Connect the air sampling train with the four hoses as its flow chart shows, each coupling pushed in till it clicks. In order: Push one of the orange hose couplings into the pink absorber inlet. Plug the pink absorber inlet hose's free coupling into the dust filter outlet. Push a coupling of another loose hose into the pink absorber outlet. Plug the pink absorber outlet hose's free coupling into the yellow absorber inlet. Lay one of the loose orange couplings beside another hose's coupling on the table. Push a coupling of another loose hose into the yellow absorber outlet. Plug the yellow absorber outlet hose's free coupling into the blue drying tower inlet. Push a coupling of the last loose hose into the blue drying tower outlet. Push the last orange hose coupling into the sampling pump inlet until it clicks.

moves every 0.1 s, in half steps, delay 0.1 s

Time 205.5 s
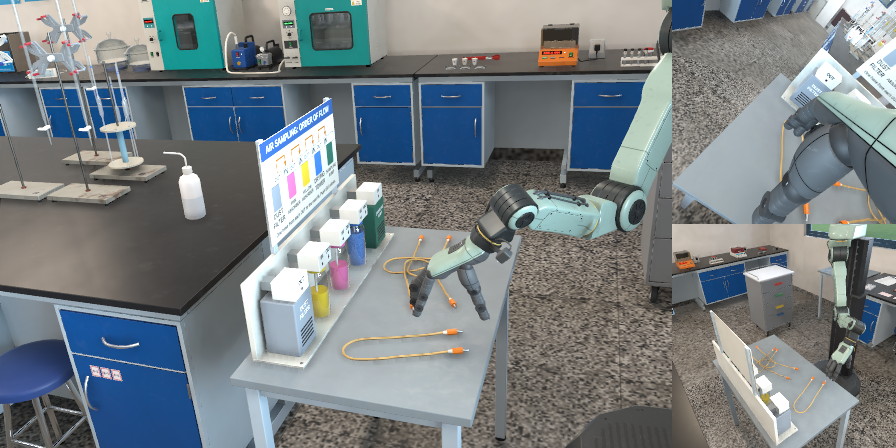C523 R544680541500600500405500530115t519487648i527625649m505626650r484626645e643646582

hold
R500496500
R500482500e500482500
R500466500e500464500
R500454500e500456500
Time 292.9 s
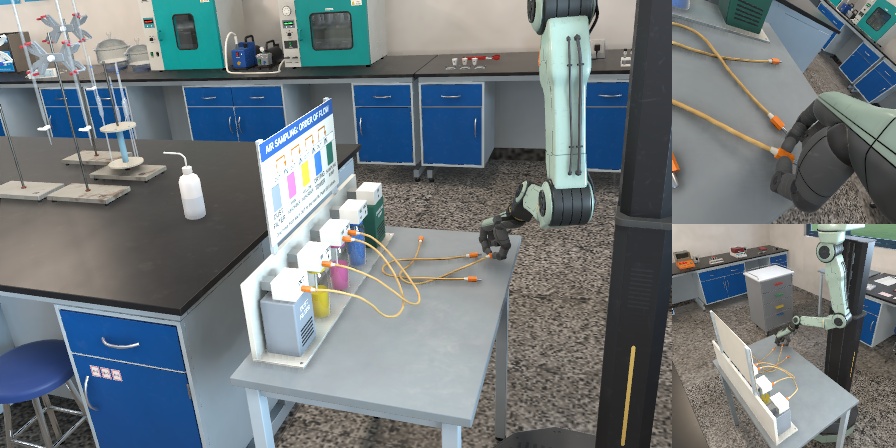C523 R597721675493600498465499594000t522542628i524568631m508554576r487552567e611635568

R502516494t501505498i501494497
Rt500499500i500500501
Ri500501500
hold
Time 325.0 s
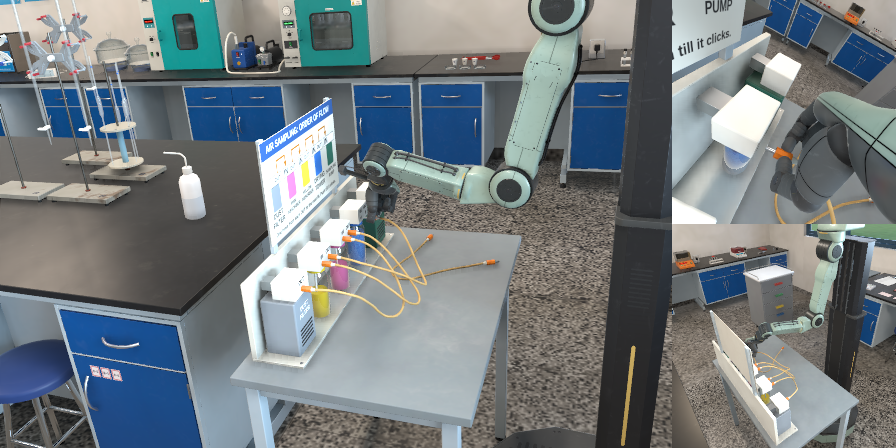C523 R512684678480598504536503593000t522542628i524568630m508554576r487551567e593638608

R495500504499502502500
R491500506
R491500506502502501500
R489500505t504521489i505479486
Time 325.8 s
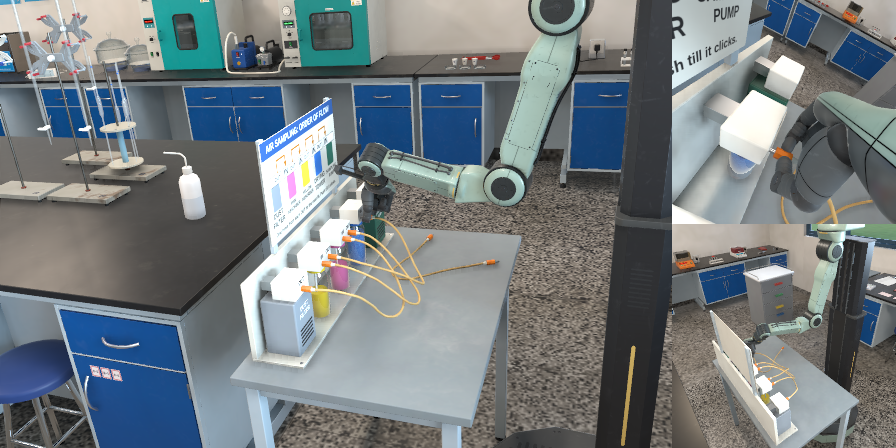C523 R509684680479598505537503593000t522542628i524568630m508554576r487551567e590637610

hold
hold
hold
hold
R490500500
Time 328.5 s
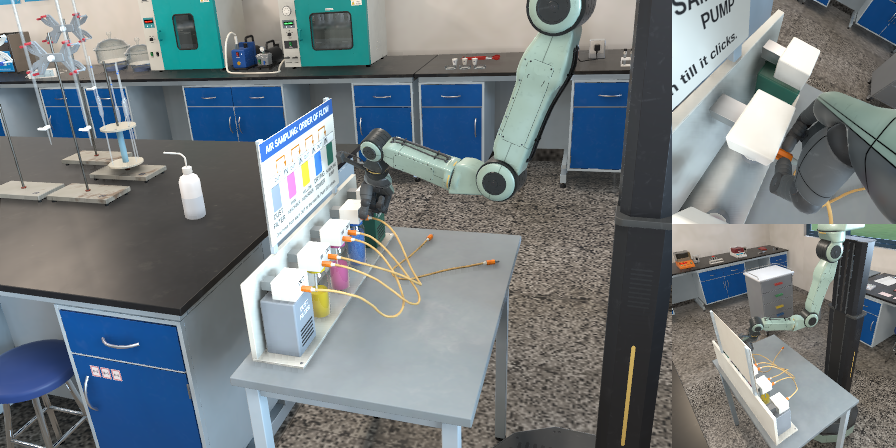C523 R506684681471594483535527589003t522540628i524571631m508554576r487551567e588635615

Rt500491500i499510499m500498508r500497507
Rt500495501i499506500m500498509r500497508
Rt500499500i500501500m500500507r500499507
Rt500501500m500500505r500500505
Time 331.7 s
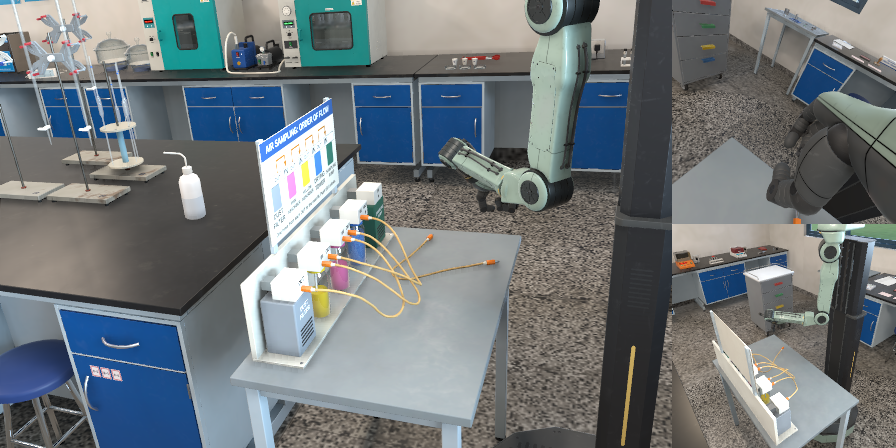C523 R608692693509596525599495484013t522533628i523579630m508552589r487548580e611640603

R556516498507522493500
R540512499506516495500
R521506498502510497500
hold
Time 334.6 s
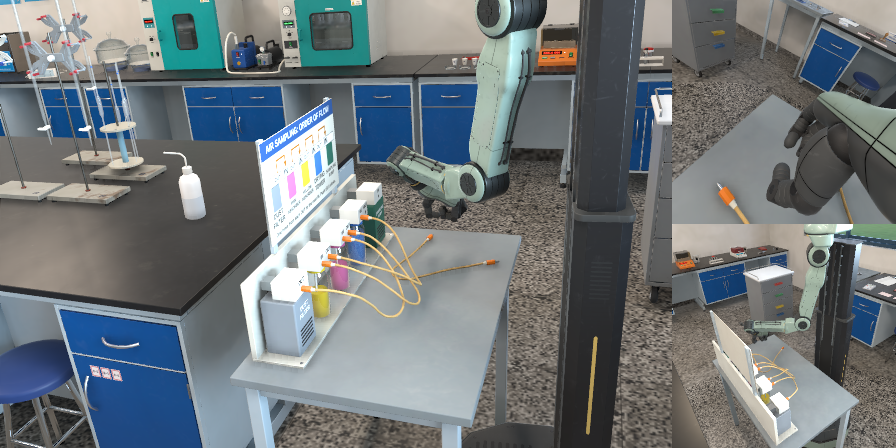C523 R566702711500596528598505482013t522533628i523579630m508552589r487548580e577638622

R465556536498504513500
R480554518499502509500
R494544505
R500526500
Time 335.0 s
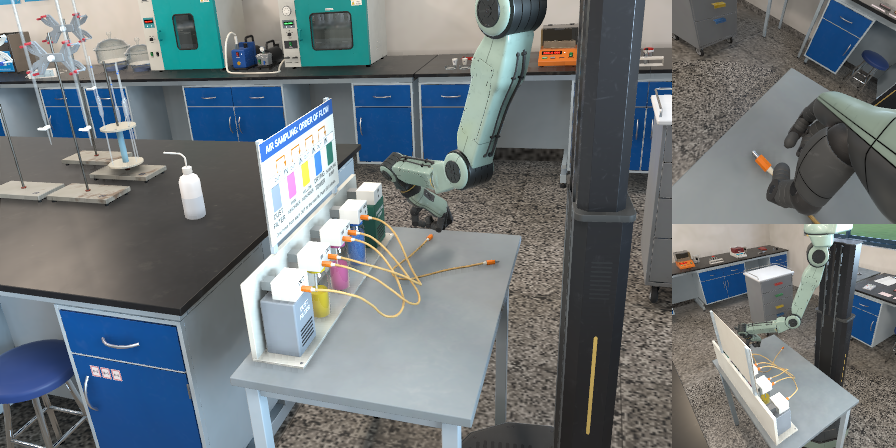C523 R557714720491596527597515479013t522533628i523579630m508552589r487548580e571634634

hold
hold
R503512517500502500500t500499500i500501500
R504526532500506500500
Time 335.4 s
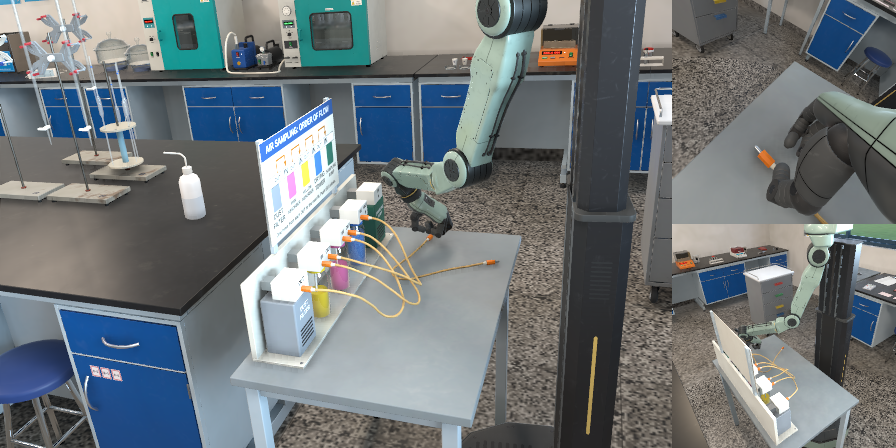C523 R557717720490596527596516479013t522533628i523579630m508552589r487548580e571633635

R503528524
R501526506t500502500i500498500
R501516498
R500508497t501505498i501495498m500500497r500500498
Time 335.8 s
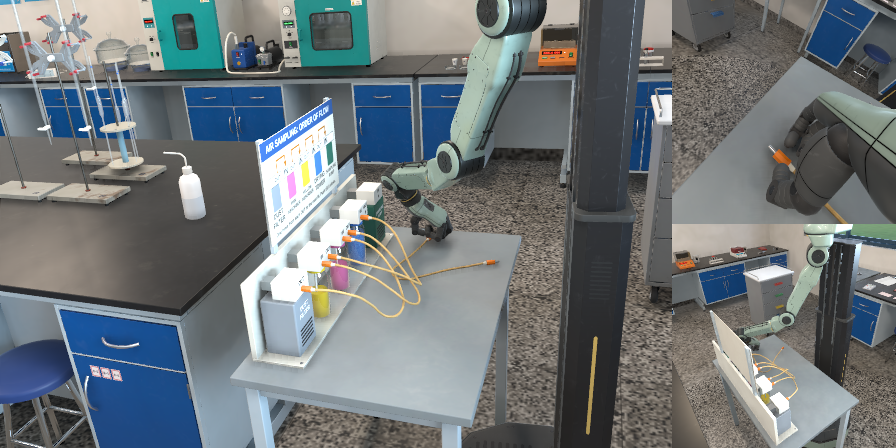C523 R557723724491596527596515476014t522533628i523579630m508552590r487548580e568630642

Rt500502500i500498500m500501500r499500500
R500502500t500501500i500498500r499500500
Rt501506498i501494498m500500498r500500498
R500502500t500500501i500498501m500500501r501500501
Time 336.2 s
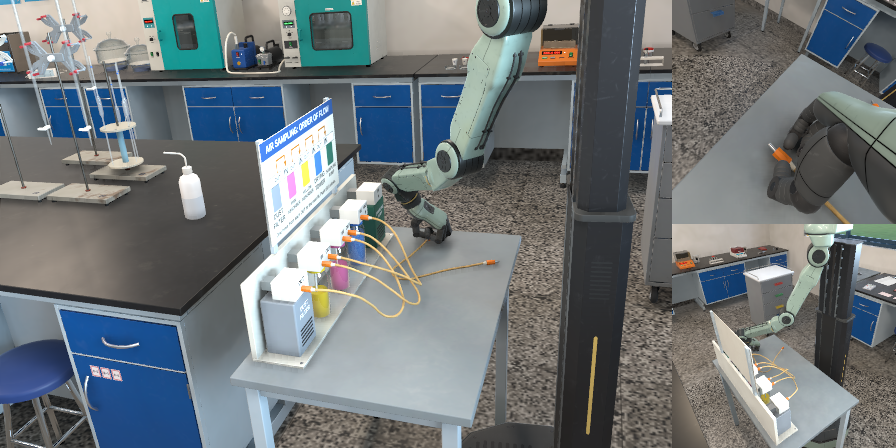C523 R557725724491596527596516476009t522536628i524576630m508553589r486548579e568630643

Rt500502501i500497501
Rt499501502i500497502
Rt500503500i501495500
Rt500499500i500499500
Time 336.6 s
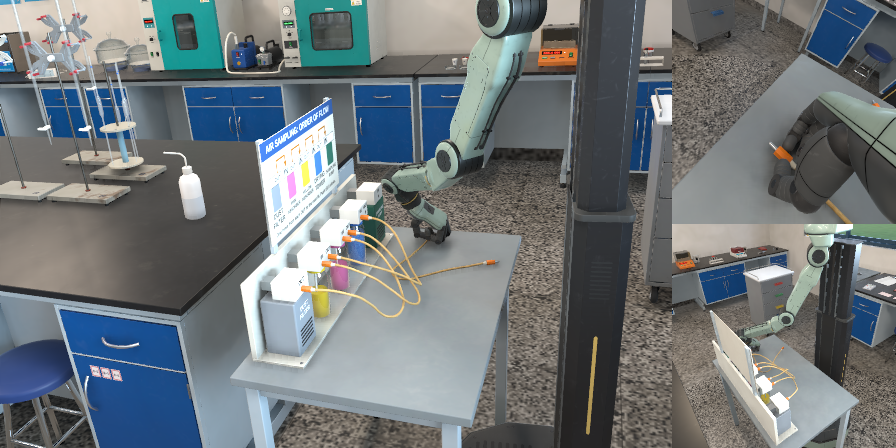C523 R557725724491596527596516476004t522539629i524572631m508553590r487548580e568630643

Rt501509495i501492495m500500498r500500498
Rt502517491i503485490m500499496r500500496
Rt503522488i504481488
Rm500500496r500500496
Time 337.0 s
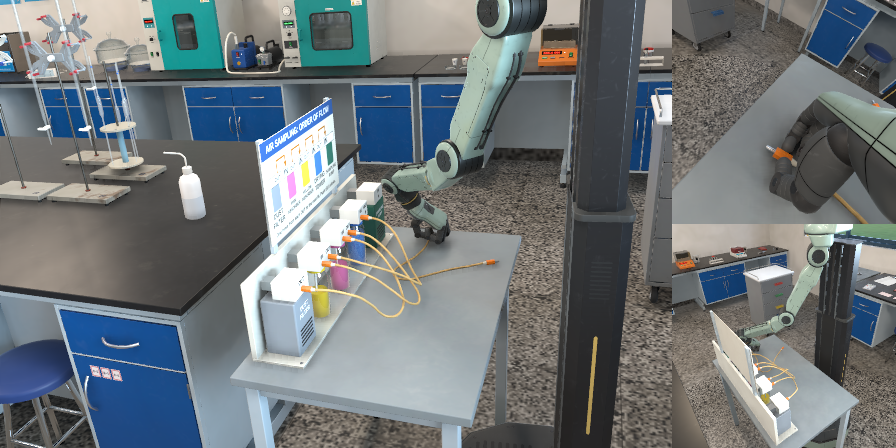C523 R557725724491596527596516476000t522541627i525569629m508553588r487549578e568630643

Rt503522488i504480488m500500496r500500497
Rm500500496r500500497
Ri504479487m500500496r500500497
Rm500500496r500501497
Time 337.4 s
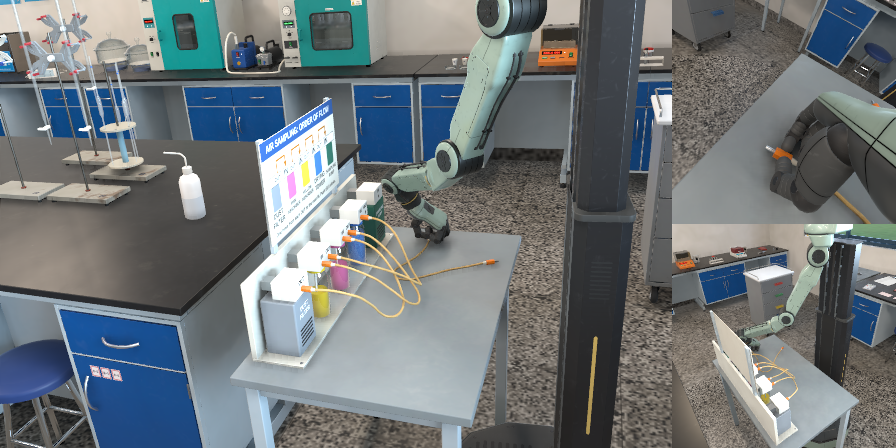C523 R557725724491596527596516476000t522542628i525569630m508552582r487549574e568630643

Rm500500496r500501497
hold
Rm500501498r500501498
R500496500
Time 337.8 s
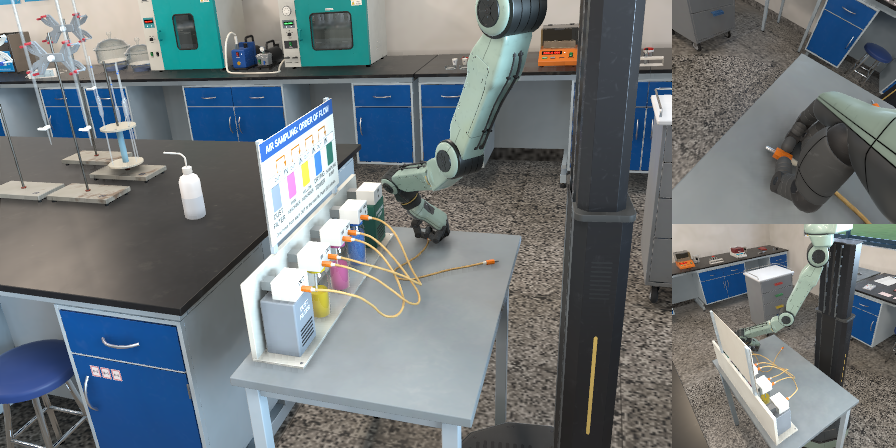C523 R557725724491596527596516476000t522542628i525569631m508552577r487550570e568630643

R500480500m500502499r499501498
R501462498
R497444498500496500500
R492432494499488502500
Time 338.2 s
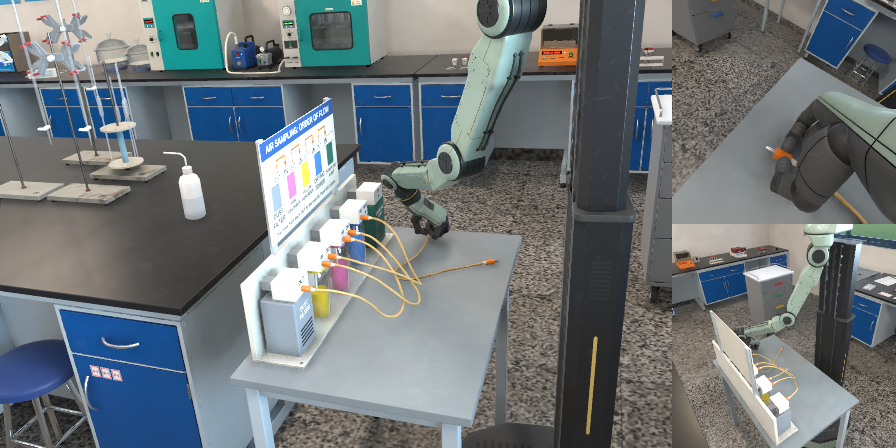C523 R557720724491596527596516476000t522542628i525569631m508554576r486551568e569631640

R485426490498480503500
R480422486498474503500
R476420483499470504500
R473420479498466506500
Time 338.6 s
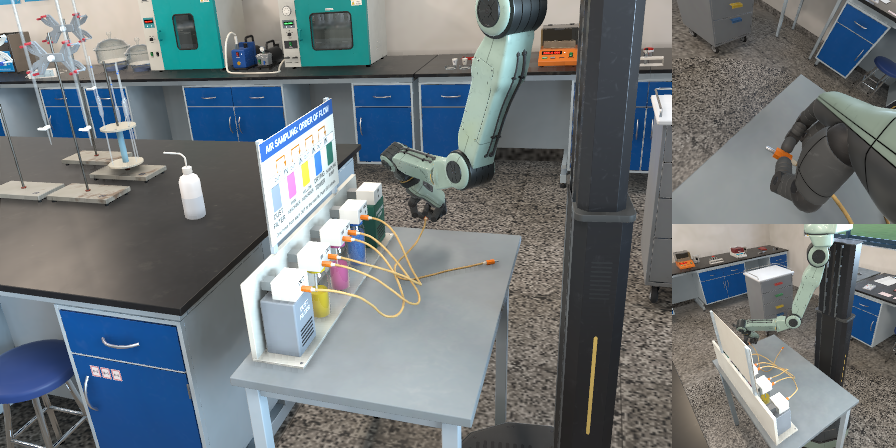C523 R554704722485596524598517490000t522542628i525568631m508554576r486551567e573635632

R474422474498462506500
R475424473498462506500
R476428471498462506500
R476434471499462504500
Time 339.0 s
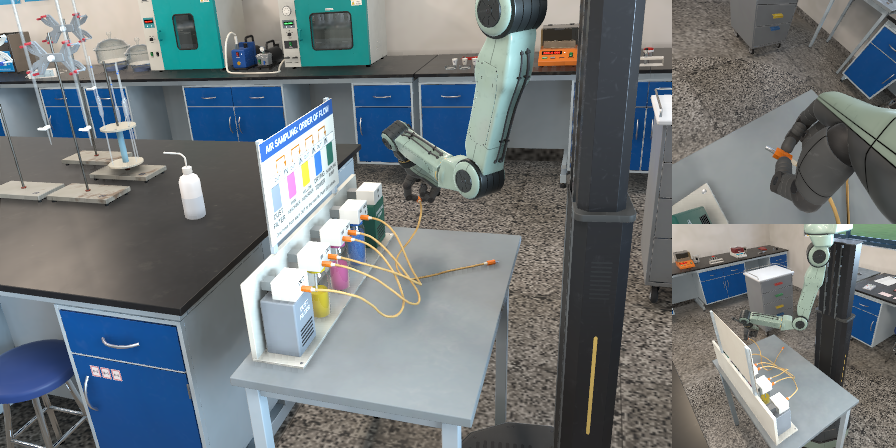C523 R548686716475595518596522516000t522542628i525568631m508554576r486551567e577637623

R478444469499462504500
R478454469498462506500
R480466466498462506500
R479478463498462503500
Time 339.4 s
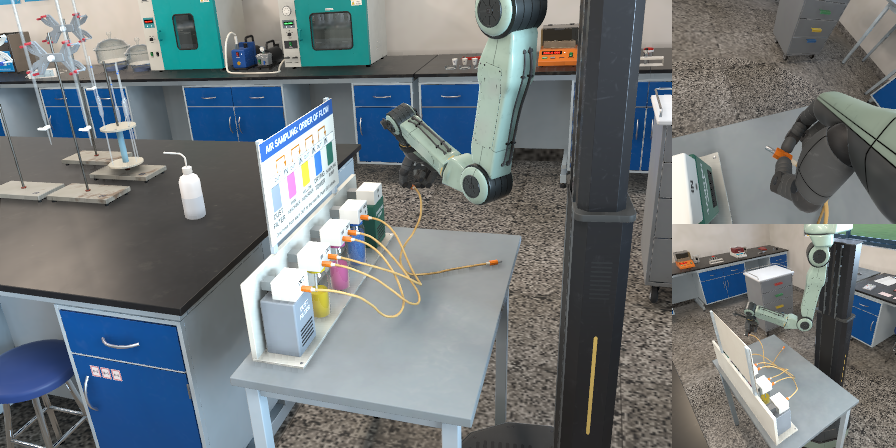C523 R543673709468594509587526543000t522542628i525568631m508554576r486551567e580639617

R479488461498462503500
R481496462498462503500
R479506463496464502500
R476514461495464504500
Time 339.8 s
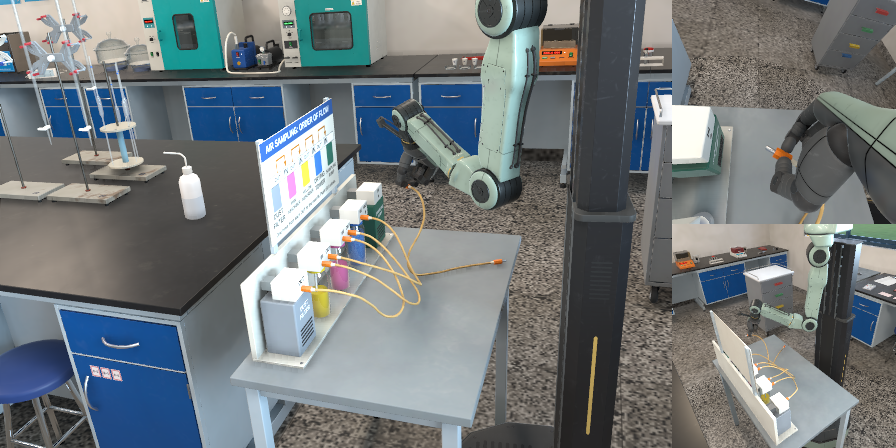C523 R538670700464593498570528566000t522542628i525568631m508554576r486551567e584640611

R472520463495462504500
R469526464496462502500
R460534467496464502500
R452540471496468502500
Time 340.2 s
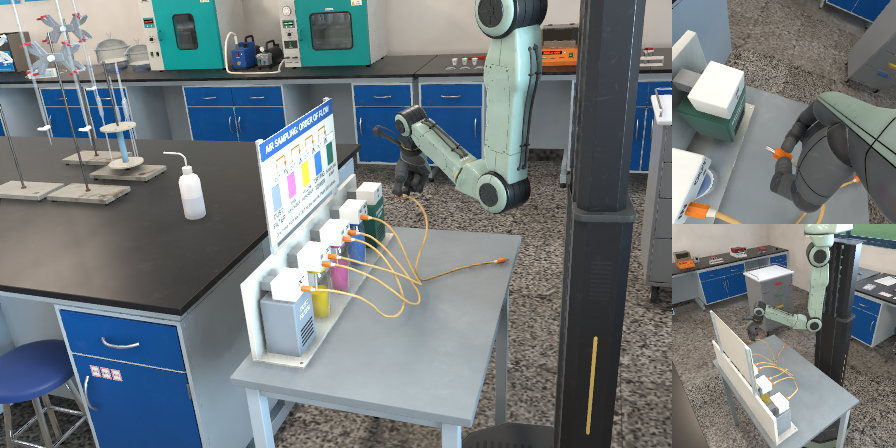C523 R532674691466593484548531582000t522542628i525568631m508554576r486551567e587640605

R447538485496474502500
R447532499498484503500
R453522508499492502500
R465510512
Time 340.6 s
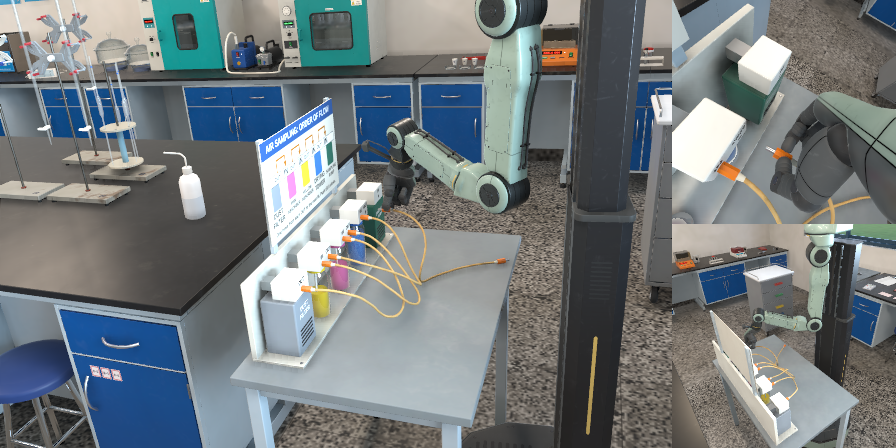C523 R521683687469592475531534589000t522542628i525568631m508554576r486551567e586640606

R479502509t504522487r500501500
R492500504
hold
hold
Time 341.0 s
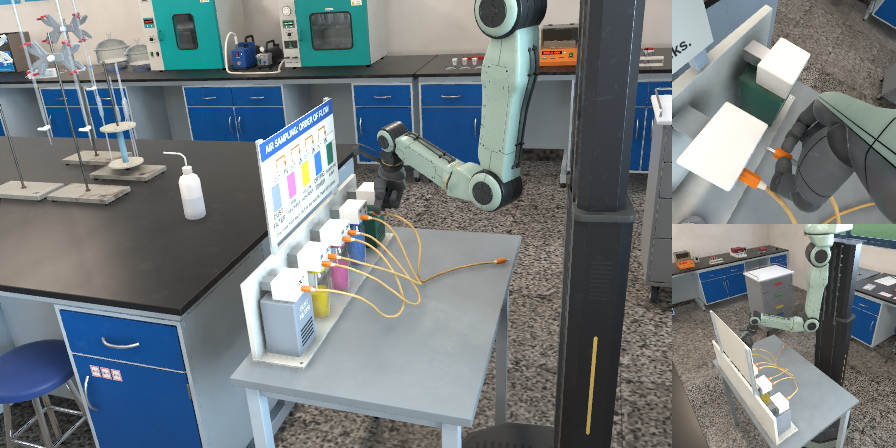C523 R516684688469592475530534589000t522542628i525568631m508554576r486552567e583640610

R496500502502502501500
R489500505
R489500505
R490500503
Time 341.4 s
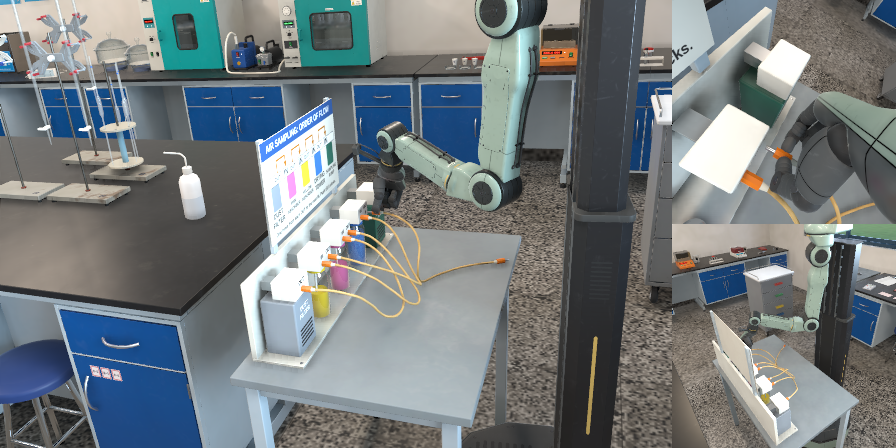C523 R515684689468592476530534589000t522542628i525568631m508554576r486552567e583640610

R490500503
R489500505
R493500503
hold
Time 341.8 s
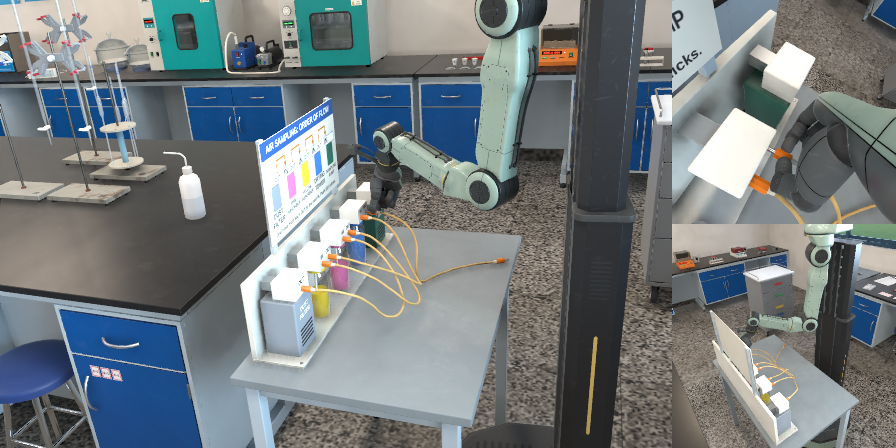C523 R513684689468592476530534589000t522542628i525568631m508554576r486552567e581639611

hold
R492500501
R486500502499498502500
R482500504495498504500
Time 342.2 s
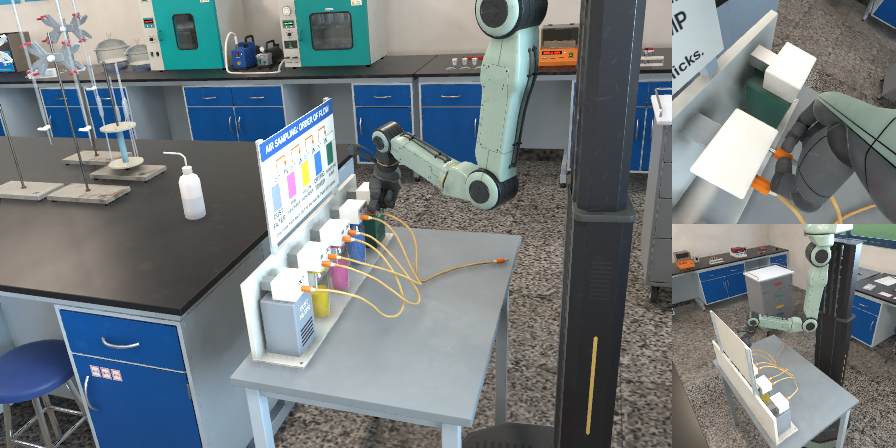C523 R512684689468592476530534589000t522542628i524568631m508554576r486552567e581639612

R480500503489500505500
R477498505484500506500
R475498507481498506500
R477498505481498509500
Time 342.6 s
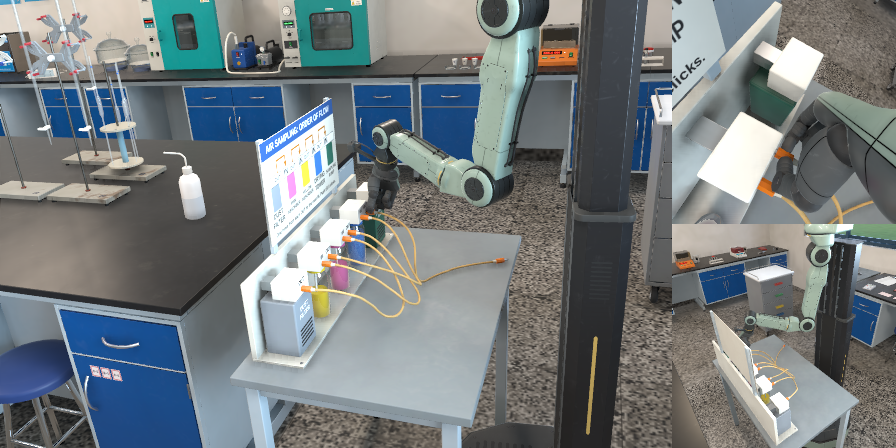C523 R510684690465588467529544585000t521543628i524569631m508554576r486552567e579639615

R485500504483498507500
R492498501
R499498502
R503500500
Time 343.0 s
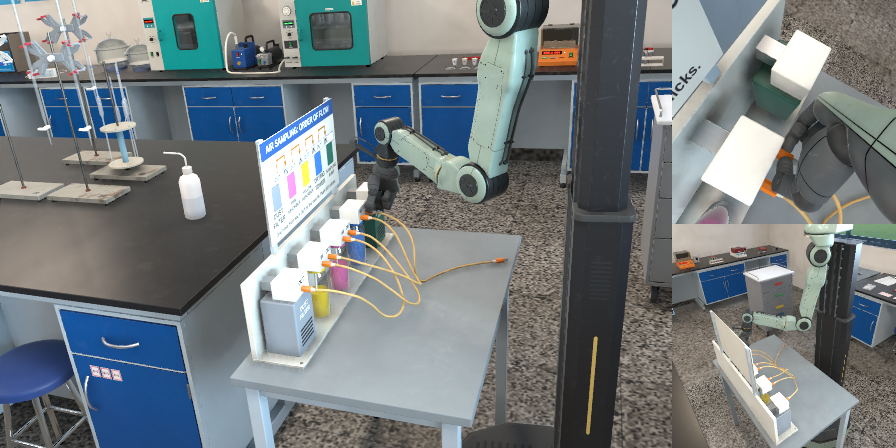C523 R510684690462583459527553581000t521543628i524569631m508554576r486552567e577638619

R506500499
hold
hold
Rt502516491i503484490
R502500501t501506497i501494497
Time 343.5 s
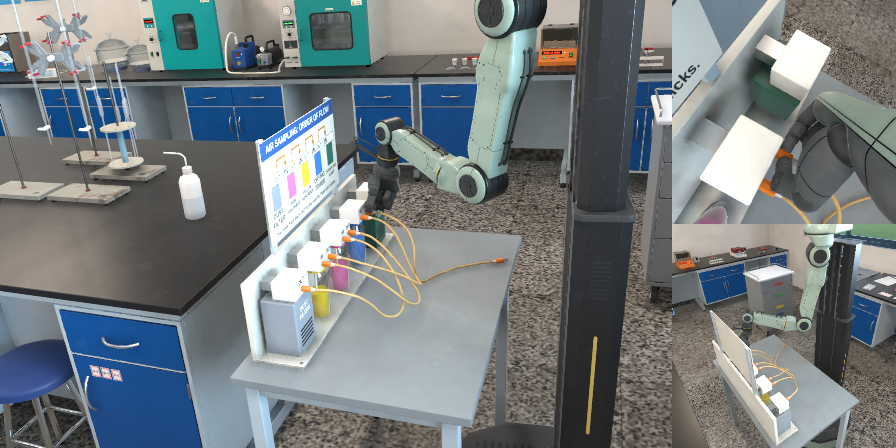C523 R510684690462583459526553581000t522542628i525568631m508554576r486552567e577638619

R502498501499500502500t499500500i499500500
R500498500t500499500i499501500
Ri500501500
Rt500499500i500501500
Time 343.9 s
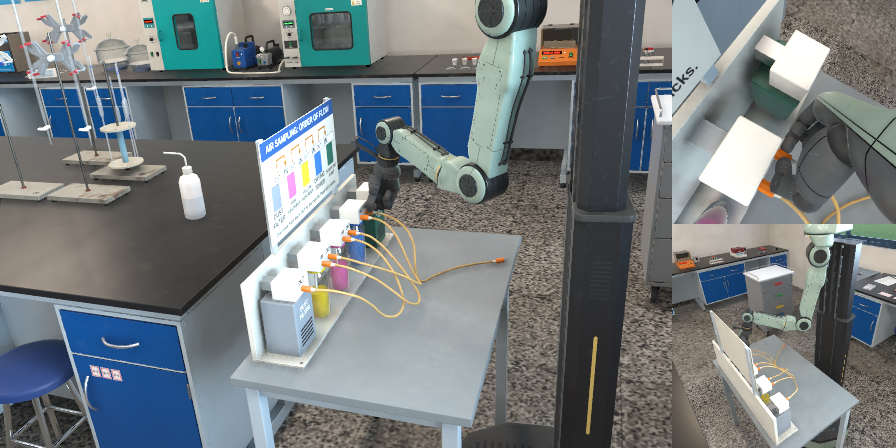C523 R510684690461582458526553581003t522541629i525570631m508554576r486552567e577638619

Rt500497500i499503500
Rt500493500i498508499m500499504r500499503
Rt500492500i498509499m500498508r500499506
Rt500496500i499506500m500498509r500499506
Ri500502500m500500507r500499506
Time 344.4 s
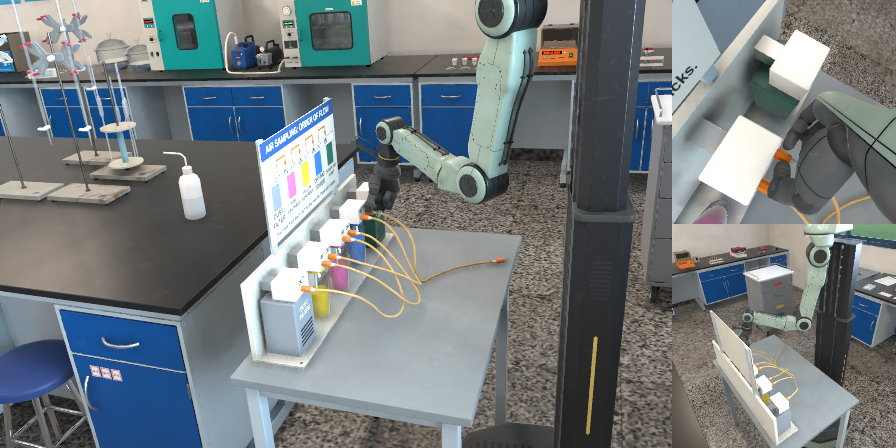C523 R510684690461582458526553581012t522534628i523578630m508553580r486551571e577638619

R503494502m500500505r501499505
R513478509r501498505
R527462517501504498500m500500502
R544456517500514497500
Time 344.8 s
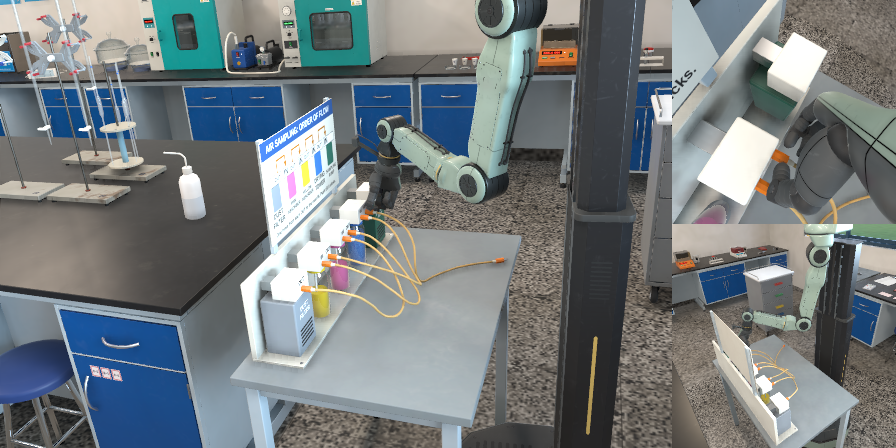C523 R511682691461582458526553581013t522533628i523579630m508552588r487549578e577638619

R555462509498524496500
R558474504497530493500
R558488502496534492500
R553500498496534492500
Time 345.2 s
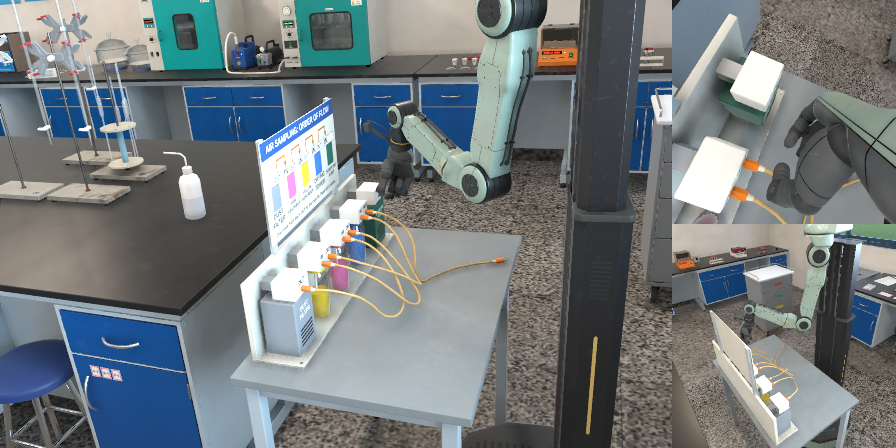C523 R522674694457583465541552575014t522533628i523579630m508553589r487548579e579638619

R550508496499534492500
R547514492499534492500
R546518491497536490500
R546520491497536490500
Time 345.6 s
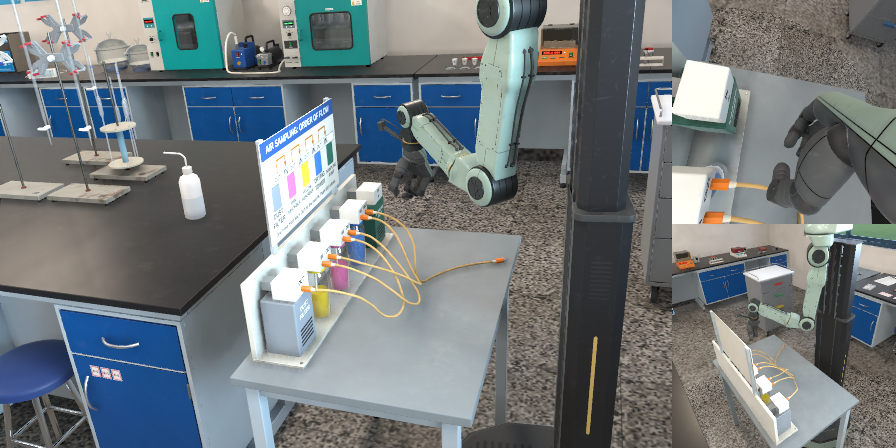C523 R534675694454585475561551560014t522533628i523579630m508553589r487548579e582639614

R544522490499534492500
R544522490499534492500
R544524490499534492500
R543524488499534492500
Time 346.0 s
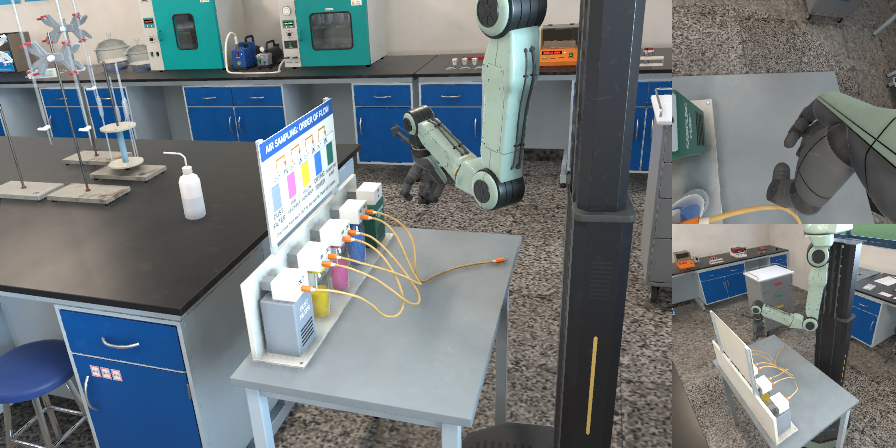C523 R544680692454588487579547540014t522533628i523579630m508553589r487548579e585640610

R542524486500534490500
R542524486500534490500
R544524487500534490500
R545524485500534490500
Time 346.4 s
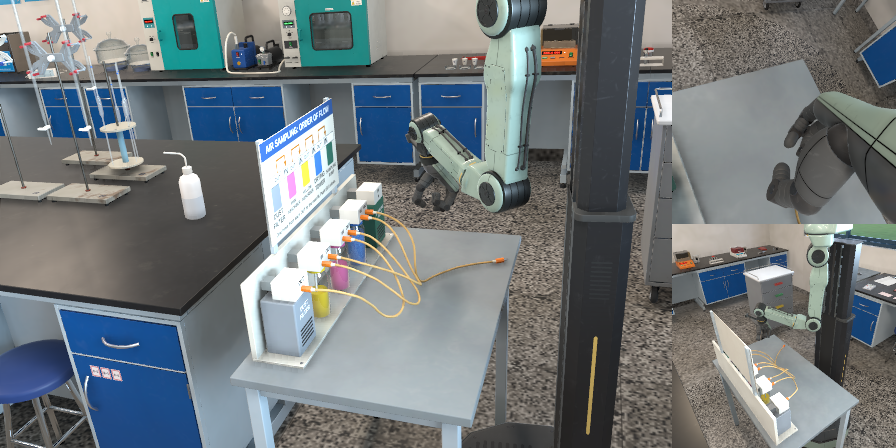C523 R554685690458591498589542517014t522533628i523579630m508553589r487548579e587640606

R542524486500534490500
R540524485501534491500
R542524483501534491500
R542524483500534490500
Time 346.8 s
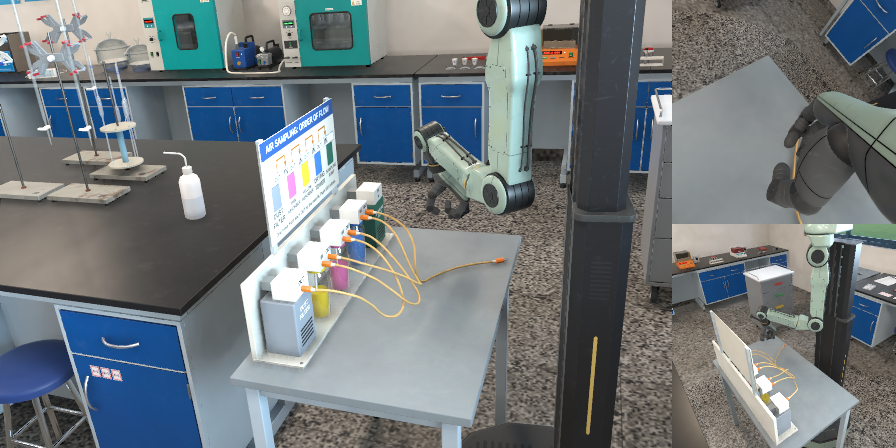C523 R564691687465593509593536493014t522533628i523579630m508553589r487548579e589640602

R542522483501534488500
R540522485503534490500
R540524485503534490500
R542524483501534488500
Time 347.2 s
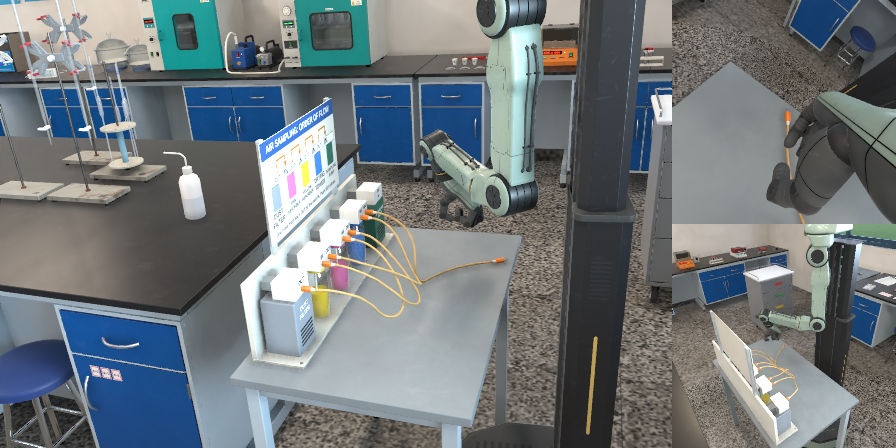C523 R574696684476595518590529469014t522533628i523579630m508553589r487548579e590640600

R540522482501534488500
R539524483503534490500
R539524483503534490500
R538526481501534488500
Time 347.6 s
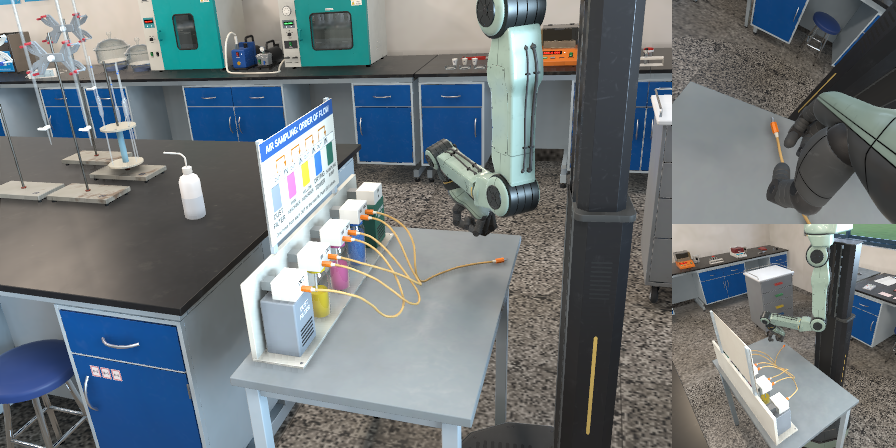C523 R583702681489596525581523446014t522533628i523579630m508553589r487548579e590640598

R537528479499534487500
R533528482499534487500
R530530485499532487500
R525530489498528489500
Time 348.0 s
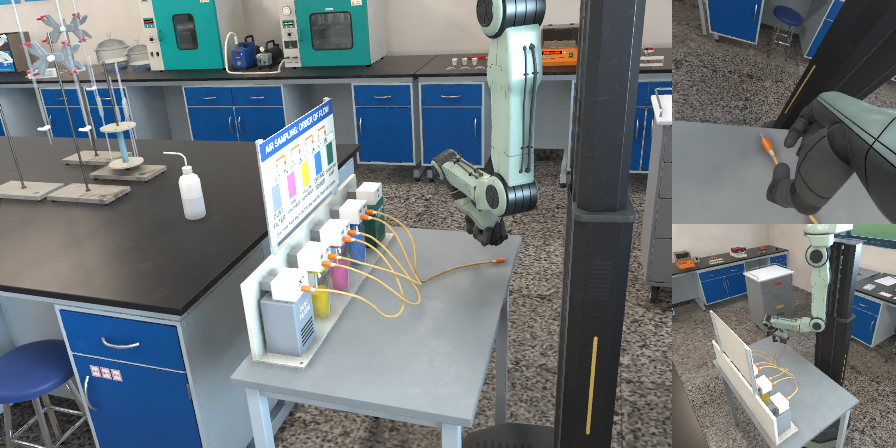C523 R592708677505596526566517426014t522533628i523579630m508553589r487548579e590640599

R518530488496522492500
R510534490496514495500
R505532493498506496500
R502518497498502499500
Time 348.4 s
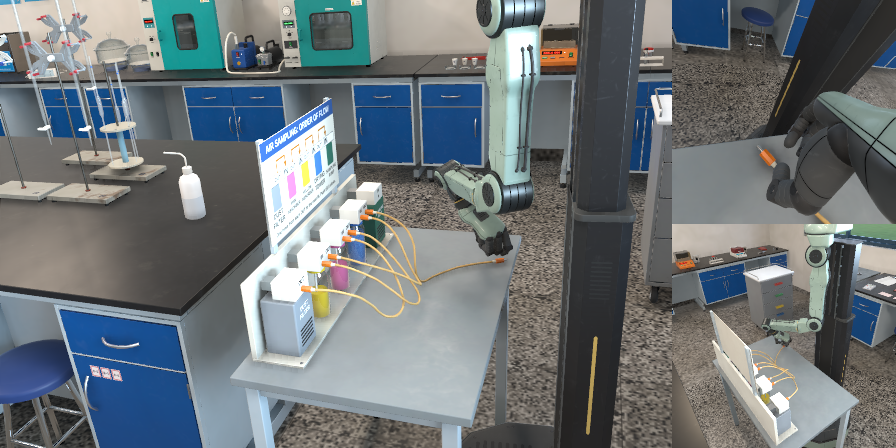C523 R597715674515596523553511416014t522533628i523579630m508553589r487548579e588640603

hold
hold
R514512508493510500500t500499500i500501500
R528526512487518501500
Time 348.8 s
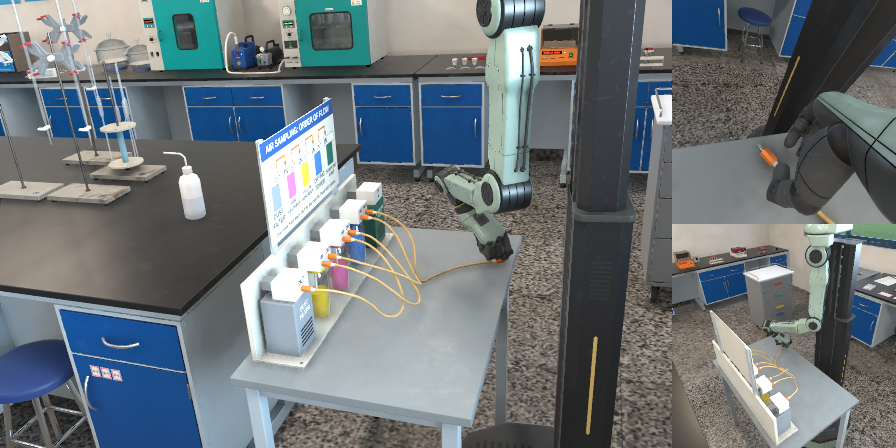C523 R597717674516596522552510415014t522533628i523579630m508553589r487548579e588640604

R522528511492514501500
R508524503t500502500i500498500
R500518500
R498510499t501505498i501495498m500500498r500501498
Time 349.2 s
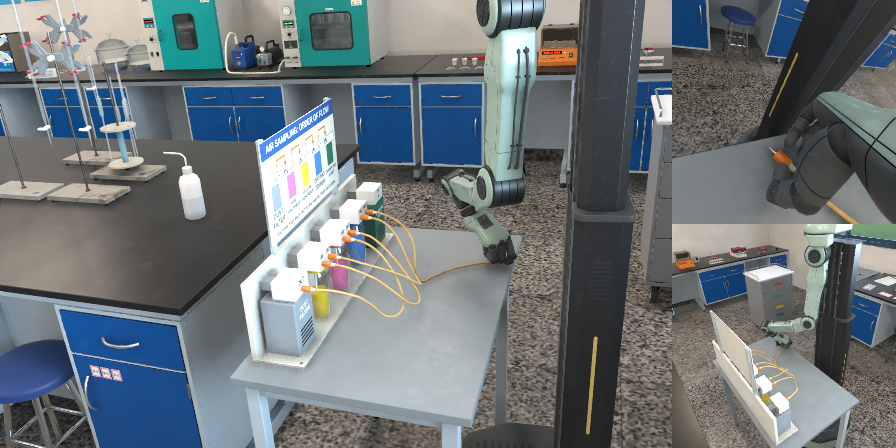C523 R602723675517597514544505410014t522533628i523580630m508553589r487548579e587640612

Rt500499500i500499500m499500500r499500500
Rt500502499i500497499m500500499r500500499
Rt500499501i500500501m500500501r500500501
Rt500503501i500496501m500500501r500500501
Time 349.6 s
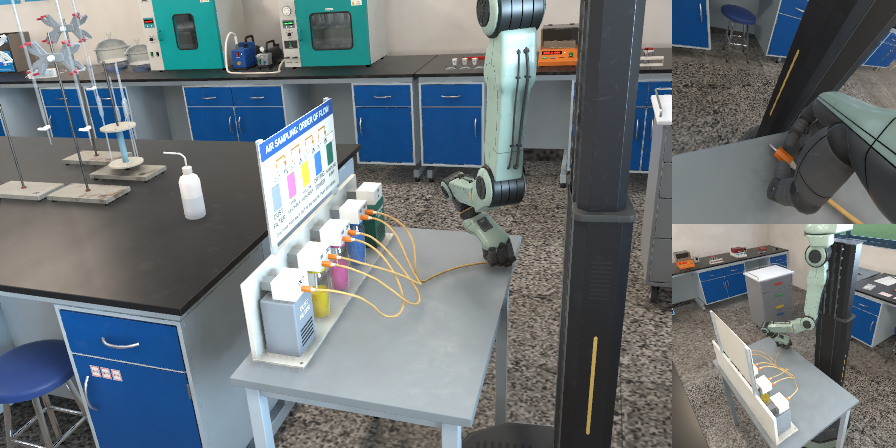C523 R601725675517597515544506410010t522535628i524577630m508552588r486548579e587639613

R500500497t500503501
Rt500504500i501495500
Rt500503500i501495500
Ri501495500
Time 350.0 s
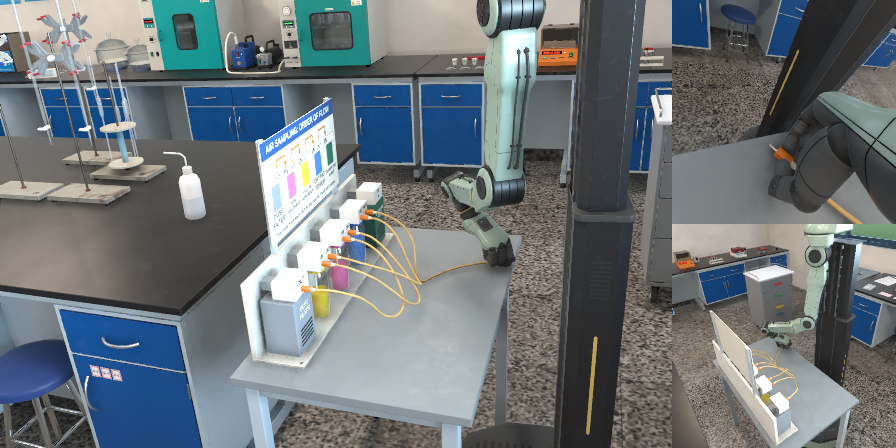C523 R601725675517597515544506410005t522539629i524573631m508552589r486548580e587640613

Rt500501498i500497498
Rt501510494i502490493m500500497r500500497
Rt502519490i503483489m500500496r500500496
Rt503521489i504482489m500500496
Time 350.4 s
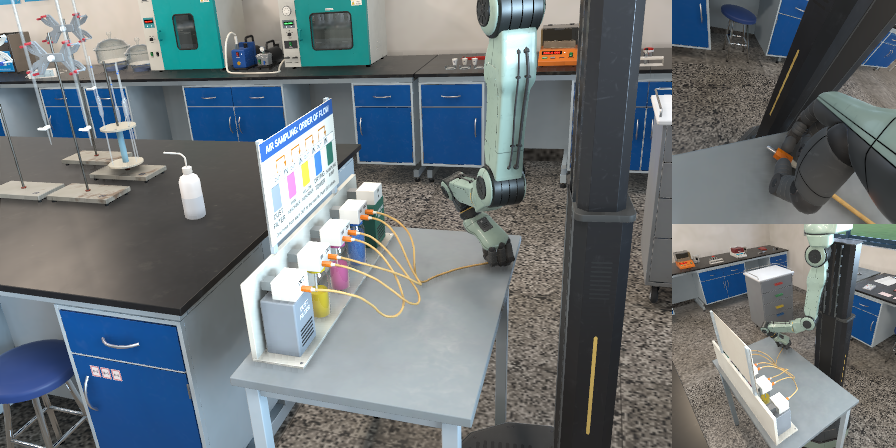C523 R601725675517597515544506410001t522540628i525569629m508552588r486548579e587640613

Rt503522488i503480488m500500496r500500497
Rt503523488i503479488m500500496r500500497
Rm500500496r500500497
R500502500t503523487i504479487m500500496r500501497
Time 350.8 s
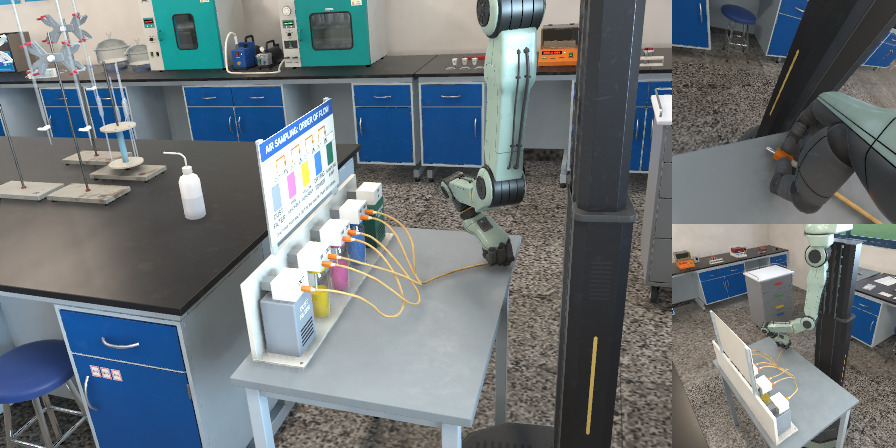C523 R601725675517597515544506410001t522541629i525568630m508553583r486548574e587639613

Rm500500496r500501497
hold
Rm500501497r500501497
hold
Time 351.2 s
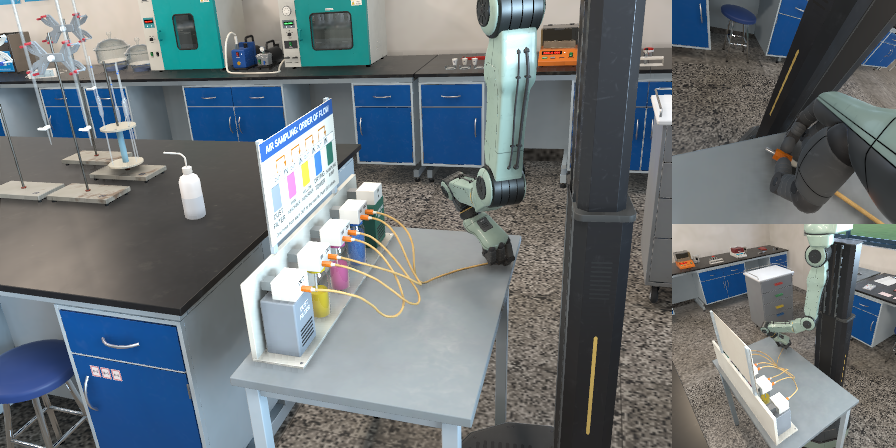C523 R601725675517597515544506410000t522541629i525568631m508553578r486549570e587639613

hold
R500480500t504523486r500502499
R500458500
R497450508502490501500
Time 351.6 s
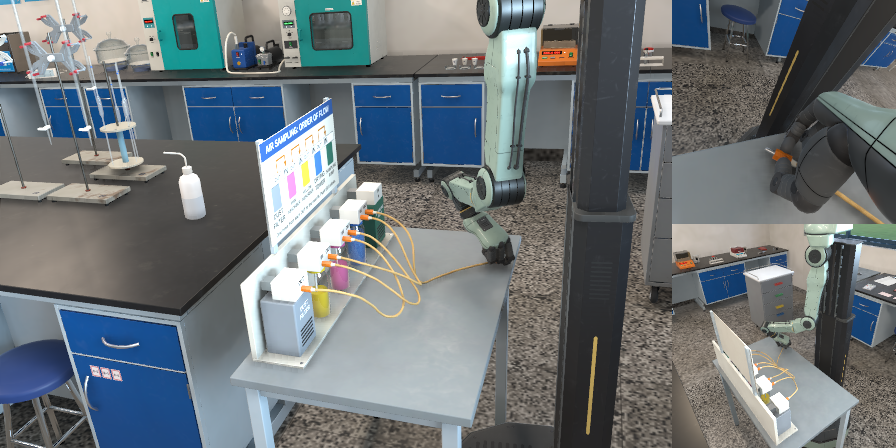C523 R601723675517597515544506410001t522541629i525568631m508554576r486551568e587640612

R493454517505478503500
R487460518504472505500
R482466519504466505500
R479472522504464505500
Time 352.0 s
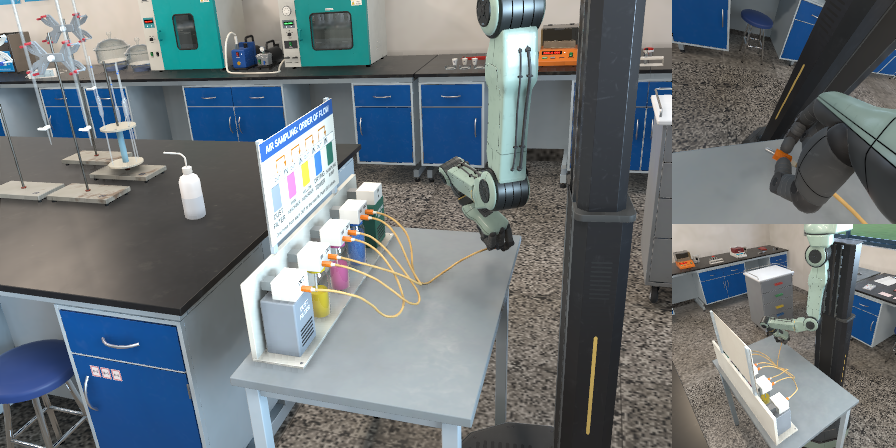C523 R599713678512597519556509417001t522541629i525568631m508554576r486552567e588640607

R477476523502464504500
R477478525502464504500
R475478524502464504500
R477480523502464504500
